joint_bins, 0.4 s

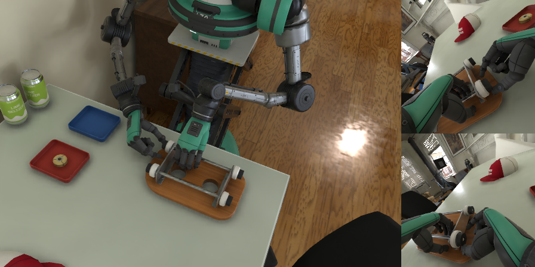R joints 10 27 -33 110 46 -31 51, 453 32 47, -2 89 -46, 100 0 -4, 23, tips 9 19 124, 15 70 125, 6 44 74, -10 40 66, -21 39 59. L joints 16 27 -34 125 3 -85 43, 440 102 32, 0 -2 -100, -100 0 0, 22, tips 15 -28 124, 21 -66 125, 4 -65 125, -12 -66 122, -28 -68 109. Torso joints 222. Camera 1059 320 837, -66 -19 -73, -38 92 10

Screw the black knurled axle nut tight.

114 136 121 132 118 175 103 44 129 129 128 128 128 128 128 128 128 128 128 128 128 128 128 128 128 128 128 128 128 128 84 128 128 128 127 128 128 128 128 128 128 128 128 128 128 128 128
